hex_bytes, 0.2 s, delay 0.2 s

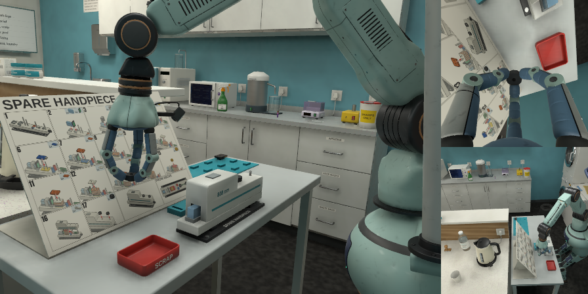R -162 200 640, -5 100 -1, 1 -1 -100, 20, tips 0 -18 146, 15 9 146, -16 9 146. Base. Camera 327, 1 22 98, 100 -4 0

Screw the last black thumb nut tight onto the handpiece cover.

9F46D67EB7F180A690F6F800800800800800800800800800800800800
